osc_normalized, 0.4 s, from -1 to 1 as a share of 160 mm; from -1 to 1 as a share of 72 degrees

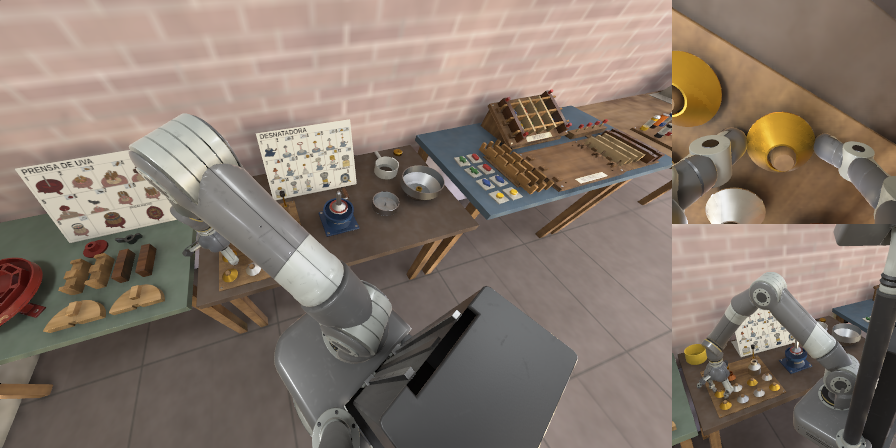R 588 148 24, 3 0 -100, 100 9 3, 53, tips 0 -42 176, 30 110 169, 0 34 178, -30 110 168. Base. Camera -5 108 792, 45 -39 -80, -65 -76 0

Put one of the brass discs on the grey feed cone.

[-0.003, -0.006, 0.090, 0.000, 0.000, 0.000, 0.51, 0.000, 0.000, 0.000, 0.000, -0.036, 0.023, 0.000, 0.000, 0.000, 0.000, -0.059, 0.039, 0.000, 0.000, 0.000]
